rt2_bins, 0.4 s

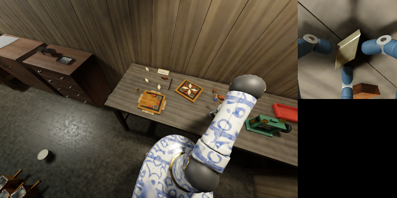R 522 -217 813, 0 -1 -100, 29 -96 1, 44, tips 0 -30 133, 26 15 132, -26 15 132. Base. Camera 7 175 1583, 52 19 -83, 34 -94 0

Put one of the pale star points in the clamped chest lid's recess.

0 128 128 128 128 128 128 211 128 135 127 122 125 128 134 124 127 128 128 128
